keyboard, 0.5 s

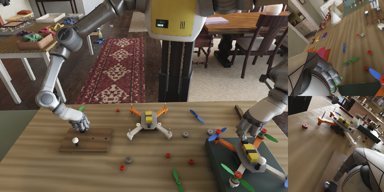R -347 671 636, 0 100 0, 100 0 -5, 19, tips 14 26 135, 16 75 135, 7 47 81, -11 43 71. L 359 493 431, 0 100 -1, 88 0 47, 31, tips 15 -27 134, 25 -74 135, 7 -74 135, -11 -44 71. Base. Camera 1532, -2 59 80, 100 3 0

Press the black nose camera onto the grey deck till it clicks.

R> f4
